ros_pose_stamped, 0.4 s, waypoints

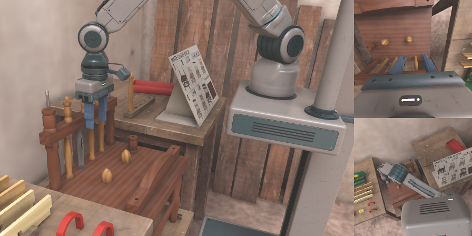R 512 335 927, 0 0 -100, 2 100 0, 52. Base. Camera 109 996 1255, 24 -90 -38, -96 -29 8
pose: {position: {x: 0.5125, y: 0.3351, z: 0.9270}, orientation: {x: 0.012, y: 1.000, z: 0.000, w: 0.001}}
gripper: {position: 0.0520}
base: {forward: 0.0000, left: 0.0000, turn_left: 0.000}

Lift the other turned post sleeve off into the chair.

pose: {position: {x: 0.5565, y: 0.3988, z: 0.9588}, orientation: {x: 0.011, y: 1.000, z: 0.002, w: 0.004}}
base: {forward: 0.0001, left: 0.0000, turn_left: 0.001}
